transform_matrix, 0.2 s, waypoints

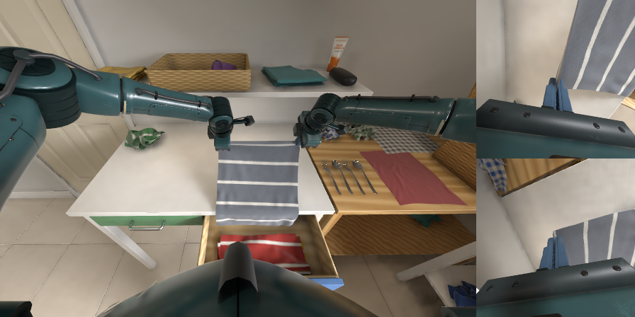R 617 -227 1020, 49 -1 -87, -87 -1 -49, 2. L 606 50 1019, 50 1 -86, -86 -2 -50, 2. Base. Head 0 43. Camera 112 0 1403, 73 0 -68, 0 -100 0
right matrix: 0.001 -0.870 0.493 0.617 -1.000 -0.005 -0.007 -0.227 0.009 -0.493 -0.870 1.020; gripper: 0.002
left matrix: 0.022 -0.864 0.502 0.606 -1.000 -0.019 0.012 0.050 -0.001 -0.502 -0.865 1.019; gripper: 0.002
base: 0.000 0.000 0.000
head: 0.000 0.750

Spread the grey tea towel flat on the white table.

right matrix: 0.000 -0.848 0.531 0.639 -1.000 -0.005 -0.007 -0.227 0.009 -0.531 -0.848 1.000; gripper: 0.000
left matrix: 0.022 -0.842 0.540 0.628 -1.000 -0.019 0.012 0.050 0.000 -0.540 -0.842 1.000; gripper: 0.000
head: 0.002 0.748
